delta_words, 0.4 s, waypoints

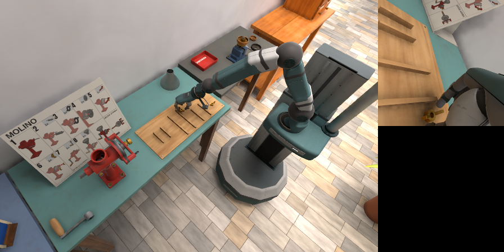R 43 918 728, -4 99 14, -100 -4 1, 18, tips 15 24 125, 15 69 125, 7 44 74. Base. Camera 944, 8 83 55, 100 -9 0

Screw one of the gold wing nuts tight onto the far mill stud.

R down 12 tipaway 0 close 10t500508500i500494500m500500500 B500500500
